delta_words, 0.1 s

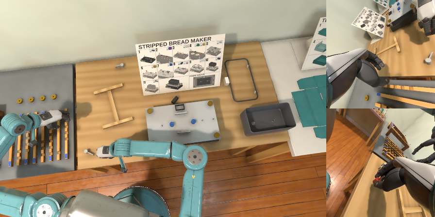R -262 1139 146, 0 100 1, -100 0 10, 6, tips 15 36 124, 24 59 126, 6 55 125. L -470 1052 281, 0 100 0, -76 0 -65, 35, tips 15 -22 124, 24 -72 125, 6 -72 125. Base. Camera 1195, 0 95 32, 100 0 0

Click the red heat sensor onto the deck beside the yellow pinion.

R right 5 up 49 away 1 tipaway 0 close 6t502515495i498490497m500494498 L right 0 open 1t501500500i501500500m500500500 B500500500
